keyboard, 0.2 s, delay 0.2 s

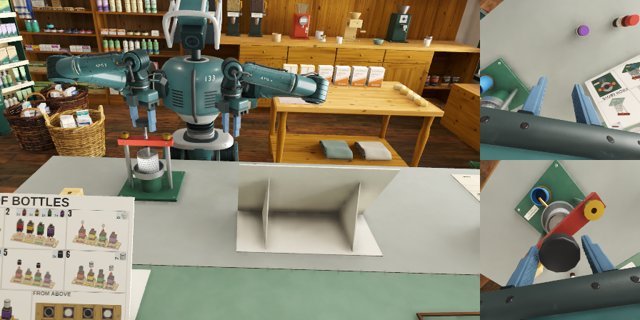R -303 431 1023, 0 100 0, 85 0 -52, 64. L -17 455 1048, 0 100 0, 72 0 -70, 40. Base. Camera 688, 1 47 88, 100 -3 0

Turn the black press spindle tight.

R> q24
